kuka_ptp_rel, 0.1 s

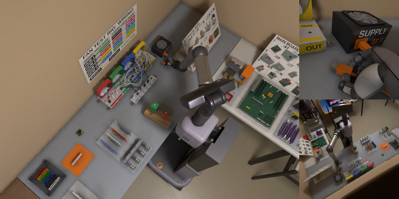R joints 103 47 -1 91 -30 39 47, 489 -395 801, 47 36 -81, 61 -79 0, 3, tips 14 31 90, 15 55 92, 6 37 53, -8 35 48. Torso joints 830. Base. Camera 73 456 2443, 19 -31 -93, -79 -61 5

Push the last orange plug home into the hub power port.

PTP_REL {A1 3.65, A2 0.17, A3 -2.06, A4 2.22, A5 -0.55, A6 -0.74, A7 -0.94}
GRIP(0.0)
SET_middle({middle_x 0.0, middle_y 1.0, middle_z -0.8})
SET_ring({ring_x 0.0, ring_y 0.9, ring_z -0.8})
